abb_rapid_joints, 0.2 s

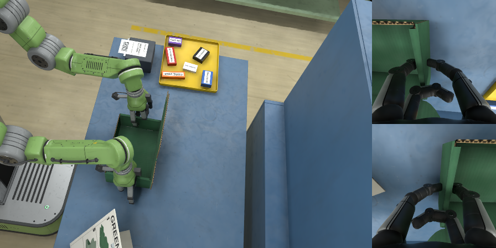R joints -2 10 19 77 139 120 49, 561 -181 867, 15 0 -99, -3 100 0, 3, tips 19 11 137, 18 30 151, -18 -24 94, -18 -57 147. L joints -12 8 17 81 143 115 63, 560 91 873, 22 -7 -97, 3 100 -7, 3, tips 19 -9 141, 18 -28 150, -18 22 98, -18 57 146. Torso joints 781. Base. Camera 641 -627 2064, 6 52 -85, 99 11 13
T_ROB_R: MoveAbsJ [-2.0,9.5,18.5,77.4,139.1,119.7,49.4], vmax, fine, tool0;
T_ROB_R: g_MoveTo 3.1;
T_ROB_R: Set_thumb [19.5,10.6,137.4];
T_ROB_R: Set_index [18.4,29.7,150.5];
T_ROB_R: Set_middle [-18.4,-24.5,94.3];
T_ROB_R: Set_ring [-18.4,-56.7,146.7];
T_ROB_L: MoveAbsJ [-11.9,8.4,17.4,80.9,143.5,114.5,63.2], vmax, fine, tool0;
T_ROB_L: g_MoveTo 3.2;
T_ROB_L: Set_thumb [18.9,-8.7,140.7];
T_ROB_L: Set_index [18.4,-27.8,150.0];
T_ROB_L: Set_middle [-18.4,21.9,97.6];
T_ROB_L: Set_ring [-18.4,57.0,146.4];
Set_torso [781.1];
Set_base [0.0,0.0,0.0];

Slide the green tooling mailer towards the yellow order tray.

T_ROB_R: MoveAbsJ [-1.4,14.1,16.5,73.0,140.6,116.2,50.1], vmax, fine, tool0;
T_ROB_R: g_MoveTo 0.0;
T_ROB_R: Set_thumb [18.9,25.0,124.5];
T_ROB_R: Set_index [18.4,0.0,142.1];
T_ROB_R: Set_middle [-18.4,-20.4,98.3];
T_ROB_R: Set_ring [-18.4,-56.4,146.8];
T_ROB_L: MoveAbsJ [-12.4,12.9,15.8,76.7,144.6,111.9,65.3], vmax, fine, tool0;
T_ROB_L: g_MoveTo 0.1;
T_ROB_L: Set_thumb [18.5,-25.4,126.5];
T_ROB_L: Set_index [18.4,-11.5,146.5];
T_ROB_L: Set_middle [-18.4,22.0,97.6];
T_ROB_L: Set_ring [-18.4,57.3,146.3];
Set_base [0.0,-0.1,0.0];
